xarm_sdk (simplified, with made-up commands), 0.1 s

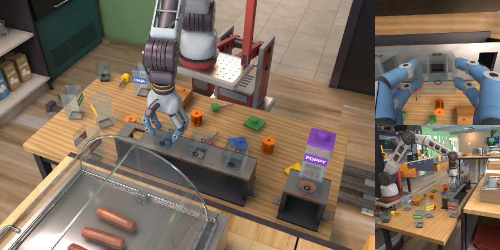R 880 220 145, 1 0 -100, 11 -99 0, 51, tips 18 -34 146, 18 33 146, -18 34 146, -18 -33 146. Base. Camera 1538 699 865, -65 -40 -65, -52 86 -1
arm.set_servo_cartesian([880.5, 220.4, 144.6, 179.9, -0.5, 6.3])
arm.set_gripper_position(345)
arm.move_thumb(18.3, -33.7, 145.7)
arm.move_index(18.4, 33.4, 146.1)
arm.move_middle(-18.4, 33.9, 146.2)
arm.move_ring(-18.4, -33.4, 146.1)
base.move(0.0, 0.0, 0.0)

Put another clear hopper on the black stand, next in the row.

arm.set_servo_cartesian([880.5, 220.4, 143.8, 179.9, -0.4, 6.3])
arm.set_gripper_position(366)
arm.move_thumb(18.3, -34.7, 145.7)
arm.move_index(18.4, 35.5, 146.7)
arm.move_middle(-18.4, 35.5, 146.1)
arm.move_ring(-18.4, -35.2, 146.1)
